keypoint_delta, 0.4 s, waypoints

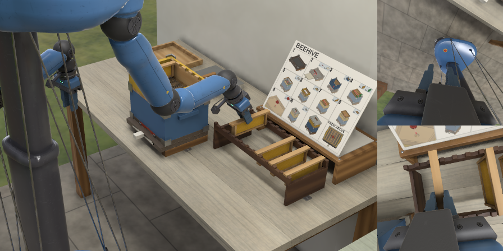R 229 1213 1925, 39 88 26, 56 0 -83, 19. L -427 1143 1895, 0 100 1, 76 1 -65, 32. Base. Camera 1381, 0 54 84, 100 -1 0

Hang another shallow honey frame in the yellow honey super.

R422365538510500484489500515 L500500500 B500500500
